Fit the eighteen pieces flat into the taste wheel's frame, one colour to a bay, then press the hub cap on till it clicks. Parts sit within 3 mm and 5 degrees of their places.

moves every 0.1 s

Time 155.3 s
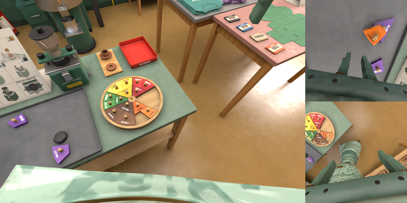C558 R553531306500600500600500493110e613498270 L341630286491600502475496597028e370567217

L476499507501539528500
L475498507501536538500
L479500506501528540500
L485503505501518535500
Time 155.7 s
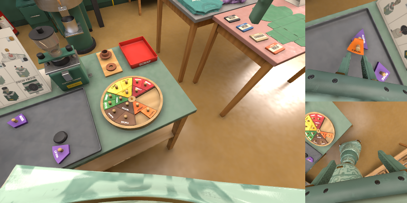C558 R553531306500600500600500493110e613498270 L332630289453587514521496598028e374573211

L491506503501510524500
L496508502501504513500
L499507501
L501504500501500502500
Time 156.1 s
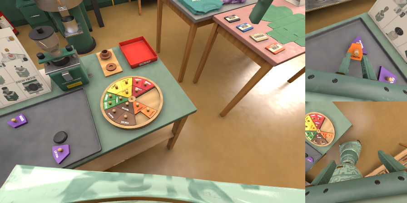C558 R553531306500600500600500493110e613498270 L330633290436574520530501595028e377576210

hold
hold
hold
L497502501
L495504502
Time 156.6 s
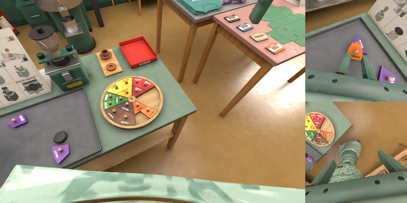C558 R553531306500600500600500493110e613498270 L330633290435574520530501595028e377576210

L495505502
L495504502
L495504501
L496504501
